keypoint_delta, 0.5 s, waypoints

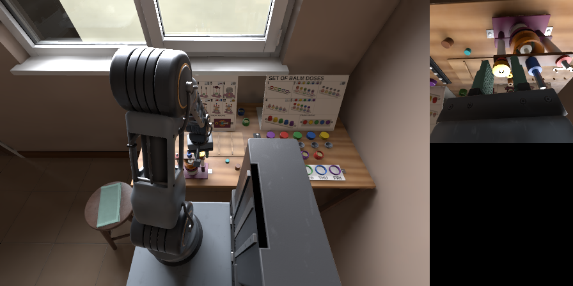R -57 649 413, 0 100 0, -99 0 -14, 33. Base. Head -89 54. Camera 1547, 0 81 58, 100 0 0

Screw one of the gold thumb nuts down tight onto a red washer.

R499500500467500542534500458 B500500500
